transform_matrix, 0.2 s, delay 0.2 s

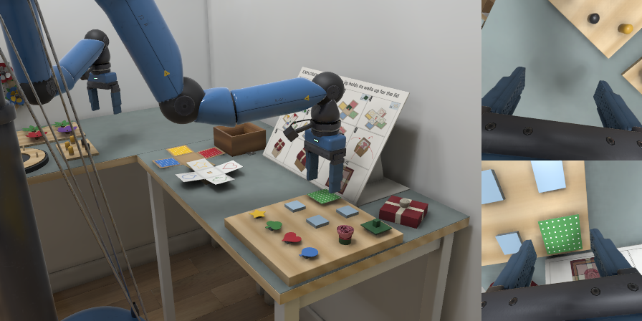R 465 -454 72, 0 0 -100, 26 97 0, 74. L 361 374 128, 0 0 -100, -25 97 0, 94. Base. Camera -368 -1041 533, 64 67 -37, 71 -70 -3
right matrix: -0.965 0.262 0.004 0.465 0.262 0.965 0.003 -0.454 -0.003 0.004 -1.000 0.072; gripper: 0.074
left matrix: -0.967 -0.253 -0.002 0.361 -0.253 0.967 -0.002 0.374 0.003 -0.002 -1.000 0.128; gripper: 0.094
base: 0.000 0.000 0.000

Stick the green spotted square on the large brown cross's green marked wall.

right matrix: -0.963 0.270 0.004 0.465 0.270 0.963 0.003 -0.454 -0.003 0.004 -1.000 0.049; gripper: 0.067
left matrix: -0.967 -0.253 -0.002 0.361 -0.253 0.967 -0.002 0.373 0.003 -0.001 -1.000 0.128
